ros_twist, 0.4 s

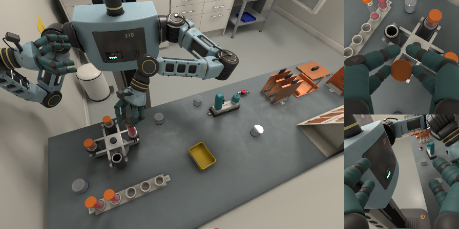R 225 -174 1187, -18 97 -16, 95 13 -29, 85, tips 19 -51 131, 19 51 131, -19 51 131, -19 -51 131. L 416 -33 1015, 42 -50 -75, -77 -64 0, 6, tips 19 13 128, 19 -9 127, -19 -23 131, -19 22 131. Base. Camera 770 40 1541, -54 16 -82, 23 97 4

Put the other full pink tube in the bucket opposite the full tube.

right_twist: {linear: {x: 0.000, y: 0.000, z: 0.000}, angular: {x: 0.00, y: 0.00, z: 0.00}}
right_gripper: {position: 0.085}
right_thumb: {thumb_x: 0.000, thumb_y: 0.000, thumb_z: 0.000}
right_index: {index_x: 0.000, index_y: 0.000, index_z: 0.000}
right_middle: {middle_x: 0.000, middle_y: 0.000, middle_z: 0.000}
right_ring: {ring_x: 0.000, ring_y: 0.000, ring_z: 0.000}
left_twist: {linear: {x: 0.001, y: 0.002, z: -0.098}, angular: {x: 0.00, y: 0.00, z: 0.00}}
left_gripper: {position: 0.006}
left_thumb: {thumb_x: 0.000, thumb_y: 0.000, thumb_z: 0.000}
left_index: {index_x: 0.000, index_y: 0.000, index_z: 0.000}
left_middle: {middle_x: 0.000, middle_y: 0.000, middle_z: 0.000}
left_ring: {ring_x: 0.000, ring_y: 0.000, ring_z: 0.000}
cmd_vel: {linear: {x: 0.000, y: 0.000}, angular: {z: 0.000}}
